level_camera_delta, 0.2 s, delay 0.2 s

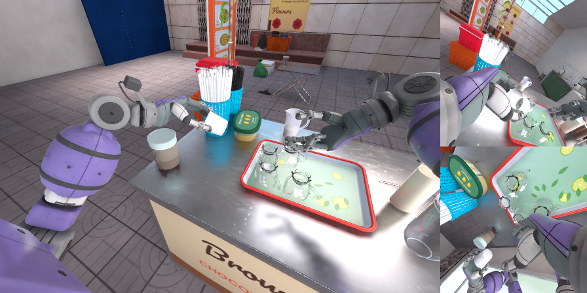R 186 235 370, -100 0 6, 1 98 17, 66, tips 15 6 125, 24 87 125, 6 87 125, -10 40 66. L -30 233 411, 90 42 -11, -12 0 -99, 46, tips 16 -14 125, 23 -74 125, 6 -75 125, -10 -42 57. Camera 454, 0 61 79, 100 0 0

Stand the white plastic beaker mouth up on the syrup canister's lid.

R513497499500500500501t500499500i500500500m500500500r500500500 L437500531505501536485t500491499i500503499m500504499r500500500
